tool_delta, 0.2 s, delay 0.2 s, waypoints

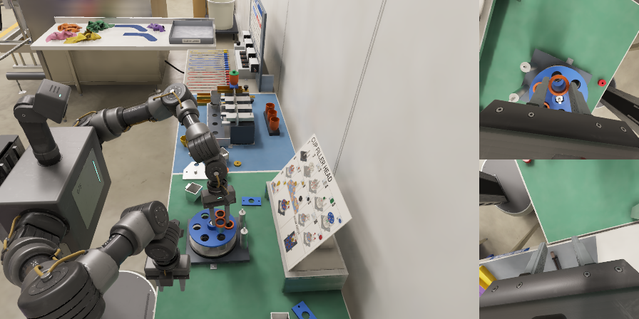R -163 852 467, 0 100 0, 100 0 3, 48. L -41 884 732, 7 97 -25, -96 0 -27, 39. Base. Camera 1869, 2 64 77, 100 -3 0

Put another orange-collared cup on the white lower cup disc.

R501500500500500501500 L494499528500500499490 B500500500
